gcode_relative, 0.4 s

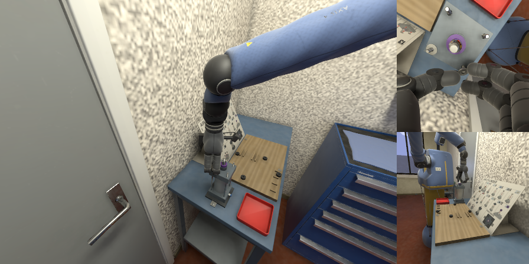R 540 44 192, 1 0 -100, -99 -12 0, 4, tips 0 -15 158, 15 15 160, -15 8 159. Base. Camera 143 14 619, 81 17 -56, 20 -98 0

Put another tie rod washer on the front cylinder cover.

G91 G1 X-0.3 Y-0.5 Z-1.9 A0.0 B0.0 C0.5 S1.2
M100 (index) 0.0 1.0 1.4
